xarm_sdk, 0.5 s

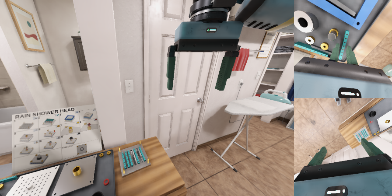R 418 -106 487, 0 0 -100, 0 100 0, 110. L 363 748 30, -1 1 -100, -58 82 1, 23. Base. Camera 181 3 544, 93 3 -36, 3 -100 0
right.set_servo_cartesian([418.5, -106.3, 486.9, 179.9, 0.1, -180.0])
right.set_gripper_position(850)
left.set_servo_cartesian([362.8, 748.4, 29.9, 179.3, -0.2, -144.7])
left.set_gripper_position(176)
base.move(0.0, 0.0, 0.0)

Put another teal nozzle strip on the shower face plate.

right.set_servo_cartesian([418.5, -106.4, 486.9, 179.9, 0.1, -180.0])
left.set_servo_cartesian([362.9, 749.0, 29.4, 179.4, -0.1, -144.7])
left.set_gripper_position(0)
